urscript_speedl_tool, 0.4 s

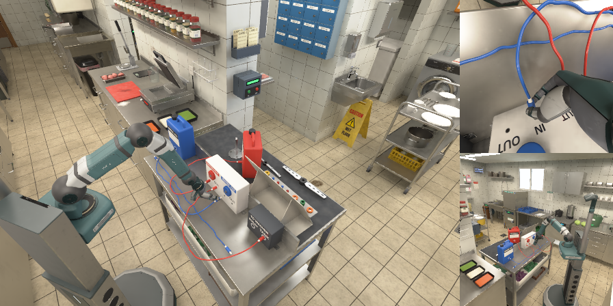R -70 1076 893, 86 50 -9, -39 77 51, 5, tips 15 32 124, 16 57 126, 6 45 62. Base. Camera 1138, 0 64 77, 100 -1 0

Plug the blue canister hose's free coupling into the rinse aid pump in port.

speedl(in_tool([-0.005, 0.000, 0.006, -0.01, 0.01, -0.02]), a=5)
rq_move(255)
set_thumb([0.000, 0.000, 0.000])
set_index([0.000, 0.000, 0.000])
set_middle([0.000, 0.000, 0.000])
set_base([0.000, 0.000, 0.000])
